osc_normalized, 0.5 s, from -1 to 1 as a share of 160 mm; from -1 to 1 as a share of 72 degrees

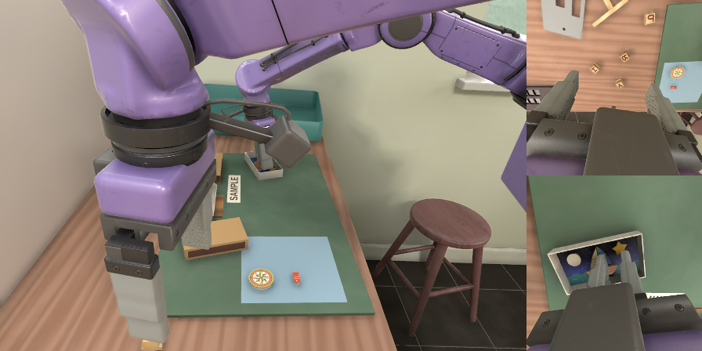R 598 -305 33, -18 5 -98, -51 85 14, 20. L 579 281 232, 0 0 -100, 0 -100 0, 94. Base. Camera 473 488 466, 14 -85 -51, -98 -18 5

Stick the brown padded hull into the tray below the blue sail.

[-0.023, 0.078, 0.164, 0.001, -0.006, 0.031, 0.58, 0.000, 0.000, 0.000, 0.000, 0.000, 0.000, -1.00, 0.000, 0.000, 0.000]
